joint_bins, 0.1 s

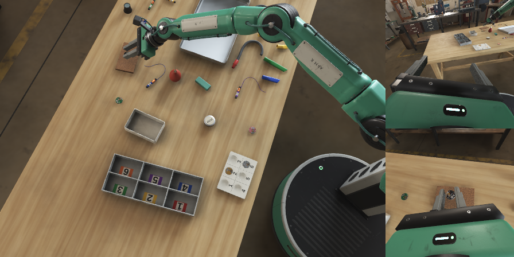R joints 13 96 -65 49 11 17 -65, 350 -1034 782, 58 -49 -65, -65 -76 -2, 25. L joints 22 46 -22 139 78 -46 150, 455 87 972, 38 -90 -21, -90 -31 -31, 110. Torso joints 517. Base. Camera 709 -393 1945, -27 -21 -94, -73 69 5

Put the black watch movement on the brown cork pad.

129 126 127 126 129 129 127 46 128 128 128 128 128 128 128 255 128 128 128 128
